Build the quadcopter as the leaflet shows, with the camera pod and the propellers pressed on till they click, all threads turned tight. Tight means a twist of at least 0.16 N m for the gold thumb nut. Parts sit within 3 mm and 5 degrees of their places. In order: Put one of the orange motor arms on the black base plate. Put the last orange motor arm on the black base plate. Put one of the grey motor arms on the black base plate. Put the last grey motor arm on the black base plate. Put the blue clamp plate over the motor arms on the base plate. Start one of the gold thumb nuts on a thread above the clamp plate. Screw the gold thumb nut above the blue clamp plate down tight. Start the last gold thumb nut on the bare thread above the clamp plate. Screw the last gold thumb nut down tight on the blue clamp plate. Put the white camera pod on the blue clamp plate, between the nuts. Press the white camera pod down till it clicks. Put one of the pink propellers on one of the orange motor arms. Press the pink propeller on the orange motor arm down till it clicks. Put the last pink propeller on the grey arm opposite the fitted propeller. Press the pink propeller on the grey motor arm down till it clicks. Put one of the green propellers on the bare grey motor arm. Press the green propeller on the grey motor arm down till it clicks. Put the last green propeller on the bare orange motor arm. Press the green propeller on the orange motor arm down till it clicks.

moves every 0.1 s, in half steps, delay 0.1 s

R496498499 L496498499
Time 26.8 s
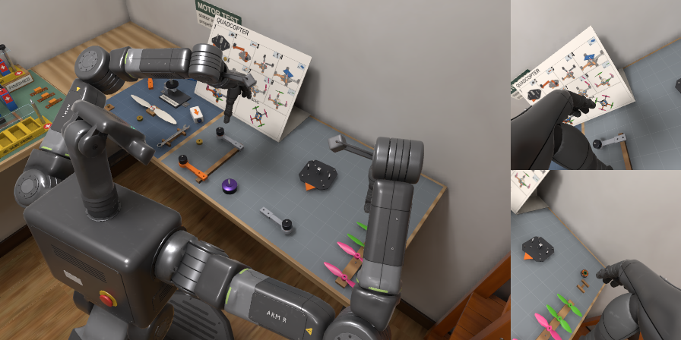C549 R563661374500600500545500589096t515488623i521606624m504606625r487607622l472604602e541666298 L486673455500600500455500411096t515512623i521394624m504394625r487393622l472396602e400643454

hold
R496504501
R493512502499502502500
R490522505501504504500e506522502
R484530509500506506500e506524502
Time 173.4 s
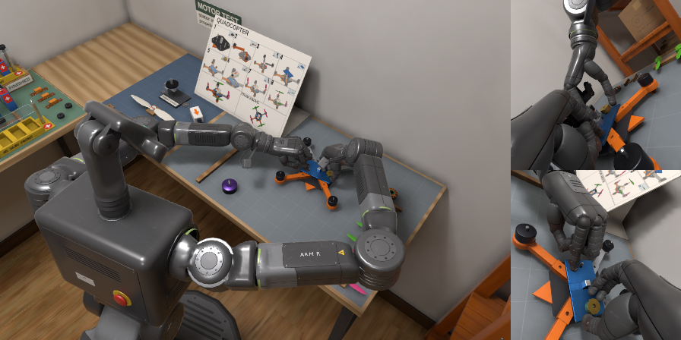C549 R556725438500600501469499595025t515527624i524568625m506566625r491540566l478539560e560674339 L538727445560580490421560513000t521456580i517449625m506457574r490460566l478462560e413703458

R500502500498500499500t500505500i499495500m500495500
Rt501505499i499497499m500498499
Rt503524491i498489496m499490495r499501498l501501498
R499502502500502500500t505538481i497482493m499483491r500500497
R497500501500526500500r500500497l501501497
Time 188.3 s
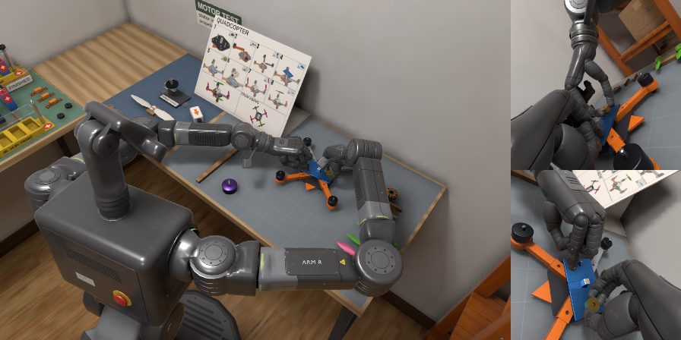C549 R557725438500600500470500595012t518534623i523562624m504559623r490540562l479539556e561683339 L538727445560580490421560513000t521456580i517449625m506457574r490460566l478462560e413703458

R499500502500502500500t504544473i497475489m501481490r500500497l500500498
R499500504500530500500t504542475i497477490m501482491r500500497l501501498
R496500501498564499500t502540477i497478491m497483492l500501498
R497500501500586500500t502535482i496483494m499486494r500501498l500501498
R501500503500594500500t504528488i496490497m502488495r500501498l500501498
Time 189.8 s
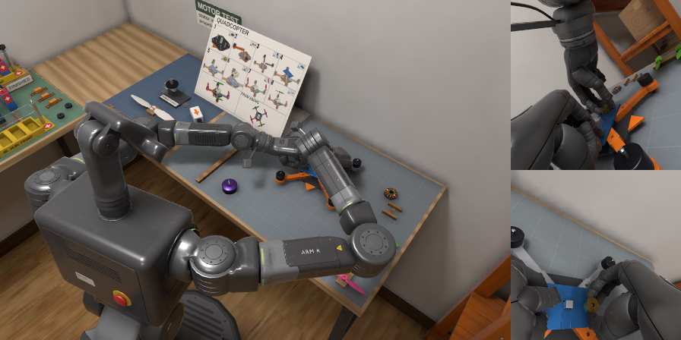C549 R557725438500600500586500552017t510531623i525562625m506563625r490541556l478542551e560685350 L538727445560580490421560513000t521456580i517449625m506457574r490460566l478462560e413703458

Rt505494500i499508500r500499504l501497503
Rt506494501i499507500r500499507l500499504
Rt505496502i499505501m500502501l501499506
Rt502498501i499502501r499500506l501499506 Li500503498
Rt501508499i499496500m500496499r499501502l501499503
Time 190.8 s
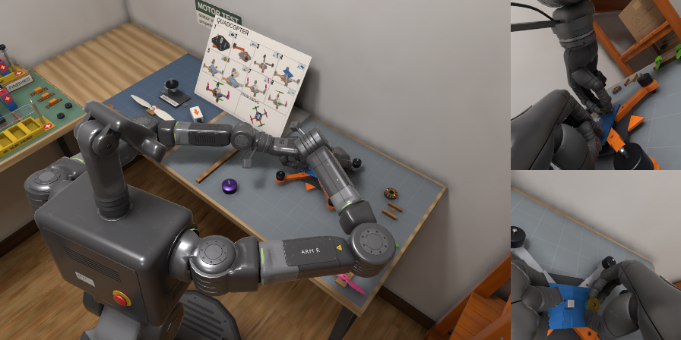C549 R556725438500600501586500552019t516531623i523565624m506564624r490540564l479539558e560685350 L538727445560580490421560513000t521456580i517449625m506457574r490460566l478462560e413703458

R500502500500444500500t499492502i500502501m500502501r500500501l500500501
R498502499500424500500t499494501
R499502497500418500500t499500501i500498500m500498500
R501502498501442498500t499506500i500494500m500494500
R501502498501472498500t499507500i500494500
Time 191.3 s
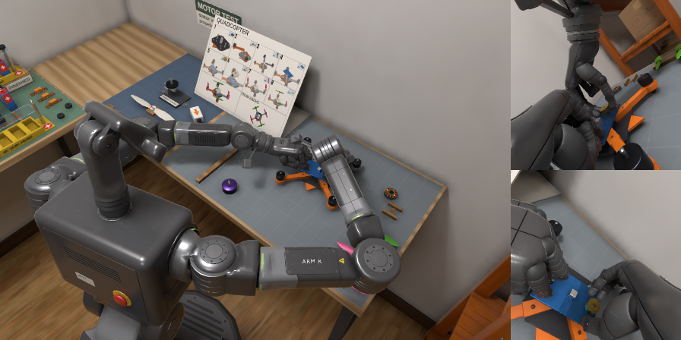C549 R556725438500600500550500587027t516525625i524566626m506567626r490540566l478539559e561685341 L538727445560580490421560513000t521456580i517449625m506457574r490460566l478462560e413703458

Rt499507499i500495500m500494500
Rt501518494i499492497m500493496r500500499l501500499
Rt503532487i498485494m499486493r500500497l501500497
R500502500500502500500t503531485i497485493m499485492
R501502503500526500500t503527489i498487495m500487494r500500497l501500497
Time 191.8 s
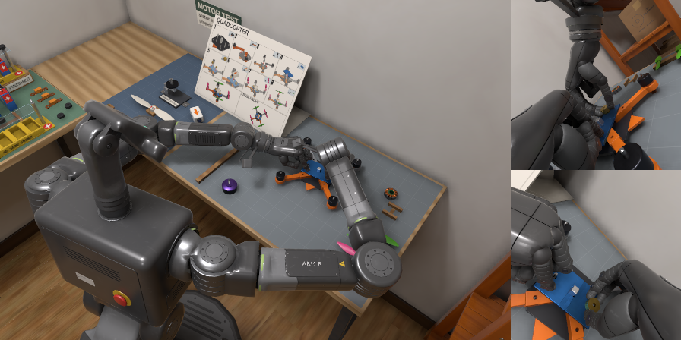C549 R556725438500600500544500590012t515534624i524560625m506561625r490540564l479539557e561686339 L538727445560580490421560513000t521456580i517449625m506457574r490460566l478462560e413703458

R501502503500558500500t503524490m500488495r500500497
R502502501500578500500t503522491i498489496m500489495l500500498e498496550
R502502501501582498500t505519493i497491497m499491496r500500497l500500498
R502500501501560498500t508516495i498494498m499492497l500500498
Rt510515496i498495499m499492498r500501497l500501498
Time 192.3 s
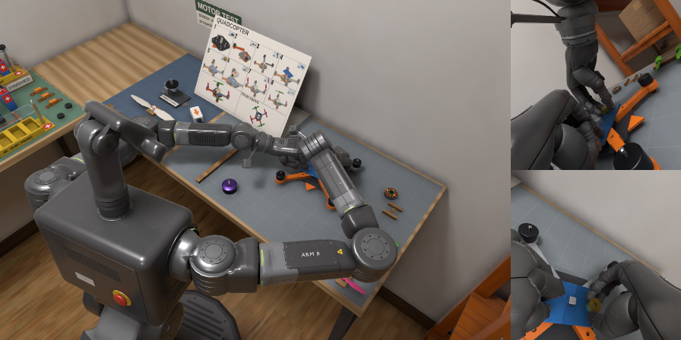C549 R556725439500600501581500558012t508534623i524559624m506563625r490540560l479539554e560685347 L538727445560580490421560513000t521456580i517449625m506457574r490460566l478462560e413703458

R503500497500510500500t513514496m500492497l500501498
Rt513513496i498495498
Rt511511497i498495498m500495498r500501499l500501499
Rt506507499i499497499m500497499
Rt500501500i500499500m500499500r500500501l500500501
Rt499500500i501500500m500501500r500499501l500499501
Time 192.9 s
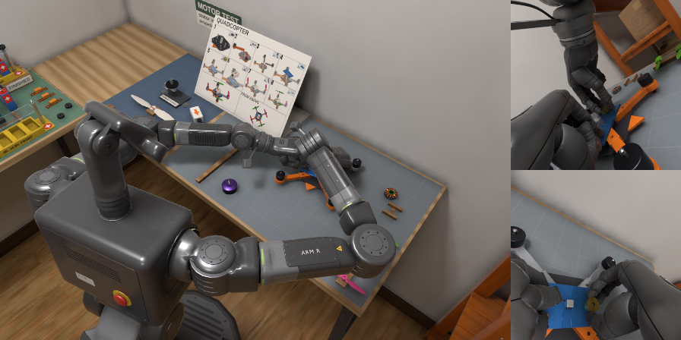C549 R556725438500600501585500552014t512533624i524561625m506562625r490541557l478541551e560685350 L538727445560580490421560513000t521456580i517449625m506457574r490460566l478462560e413703458

R499502502t499499500i500501500m500502500
Rt500498500i500502500m500502500
Rt501497500i500503500m500503500
Rt502494500i500506500m500504500r500500502l501500502
Rt504493500i499506500r500500504l501498503
Rt505494501i499505500r500499504l501499505
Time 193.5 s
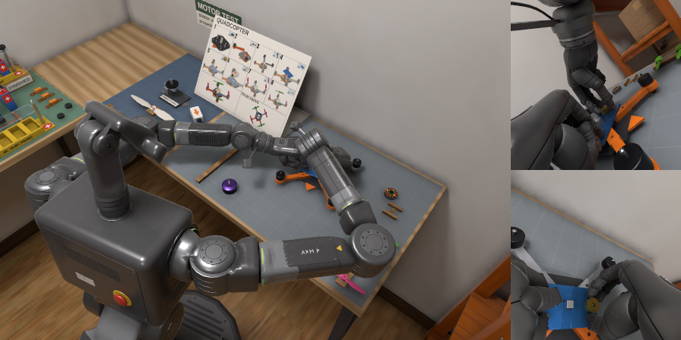C549 R556725438500600501586500552023t511529624i524566625m506567625r491540559l479540554e560685350 L538727445560580490421560513000t521456580i517449625m506457574r490460566l478462560e413703458

Rt505495501i499503500r500500502 Li500502499
Rt504497501r500500502l500500503
Rt502499500i500501500r499501504l500500502
Rt501507499i500497500m500497499r499500502
Rt501515497i500493499m500493498r500501499l500501498
Rt502523493i499489497m499490496r500500497l501500497
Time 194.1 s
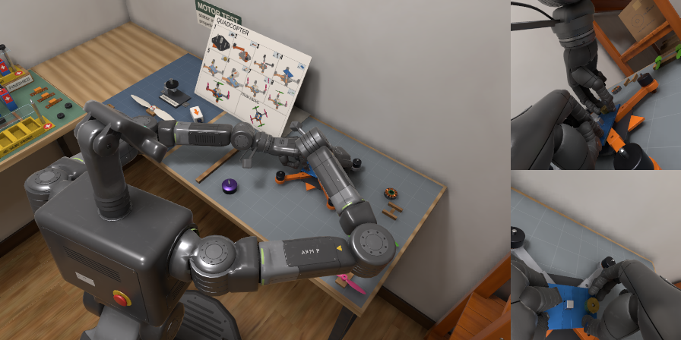C549 R556725438500600501586500552024t515528624i523568625m506566625r490540565l479539559e560685350 L538727445560580490421560513000t521456580i517449625m506457574r490460566l478462560e413703458

Rt499495501i500501500m500503501r500500502l500500501
R502488501t499492502r500500502l500500502
R502472501t499490502i501505502m501505502r500500502l500500502
R499454502t500495501i501501501m500502501r500500501
R497444501t501500500
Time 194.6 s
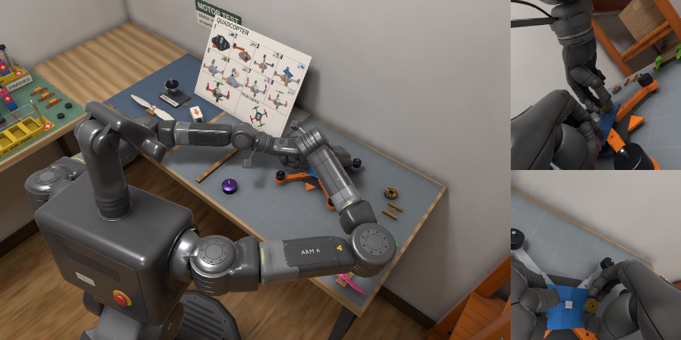C549 R556723438500600501586500552027t515526624i523568625m506567625r490540565l479539559e560685350 L538727445560580490421560513000t521456580i517449625m506457574r490460566l478462560e413703458

R497448501t500502500m500499500
R498460499
R498476499
hold
hold
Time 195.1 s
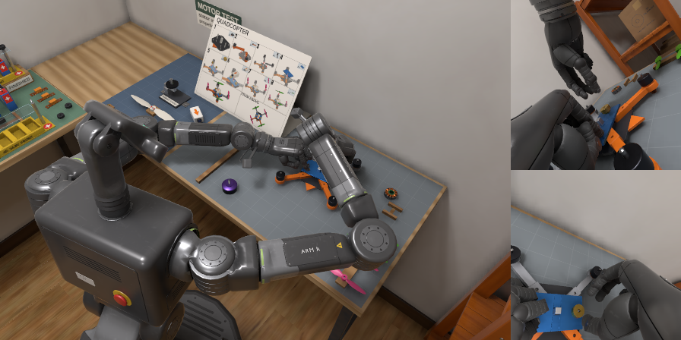C549 R556712438500600501586499552026t515526625i524567626m506567626r490540566l479539559e560682352 L538727445560580490421560513000t521456580i517449625m506457574r490460566l478462560e413703458

hold
L498518499
L498510499
L498500499
L496492499i500502499
L496480499i500501499
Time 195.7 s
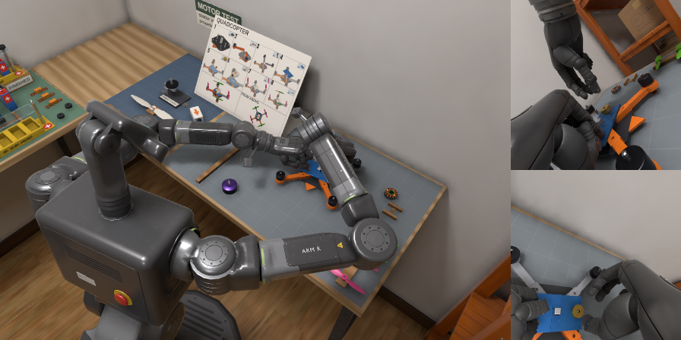C549 R557713438500600501586500552026t515526625i524567626m506567626r490540566l479539559e560682352 L539726445558581490421559513000t521456580i517451625m506457574r490460566l478462560e414702458

R496496499 L494466500501500503500
L483452501501500509500i500499500
L467444504504500520500i500499500
L442442508506500538500
L423446510508500551500i500499500
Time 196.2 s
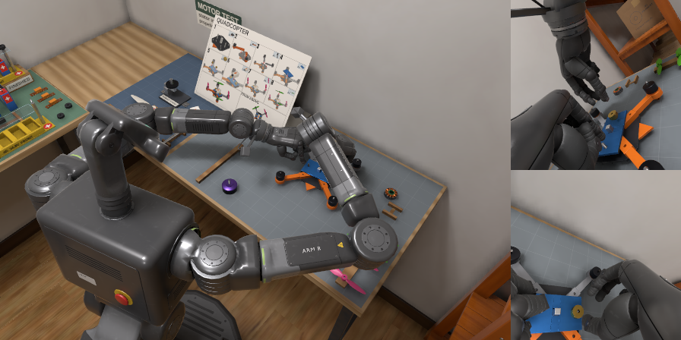C549 R557712439500600501586500552026t515526625i524567626m506567626r490540566l479539559e560682352 L534717446550586492415551514000t521456580i518455624m506457574r490460566l478462560e412693460

L425456511509500549500
L441470506506500538500i500499500
L467484504503502522500
Li500499500
hold
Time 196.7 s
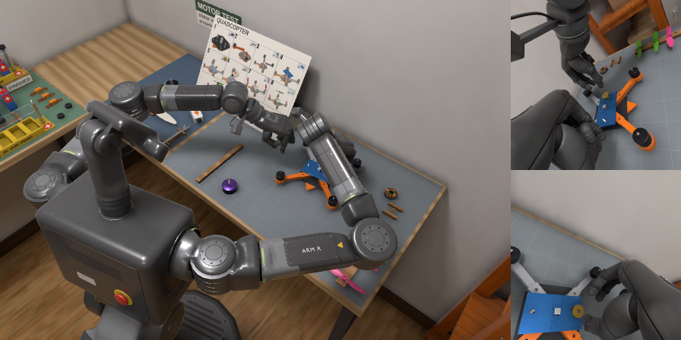C549 R557712438500600501586500552026t515526625i524567626m506567626r490540566l479539559e560682352 L520709448521598497404521516000t521456580i518455623m506457574r490460566l478462560e409676462

hold
L496498499
Lt500499502i499496501m500500501
Lt499501516i499482505m499499512
Lt497517537i500461505m498486534
Lt495545540i505449501m499456546l501500500
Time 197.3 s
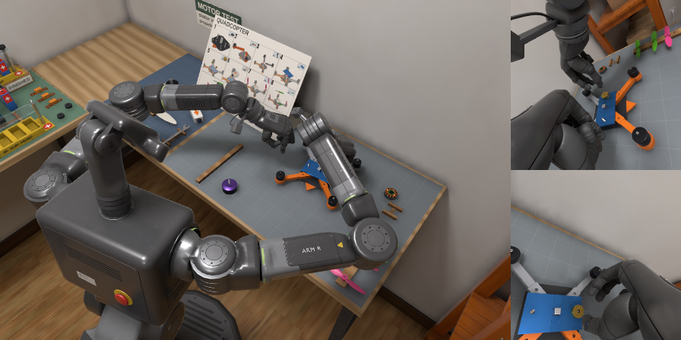C549 R557712438500600501586500552026t515526625i524567626m506567626r490540566l479539559e560682352 L519709448521598496404521517000t521456585i517450625m506457578r490460566l478462560e409676462

Lt496550525i505459496m501443535
Lt498537506i505477495m502454514
Lt499517498m501477502
Li502494498
hold
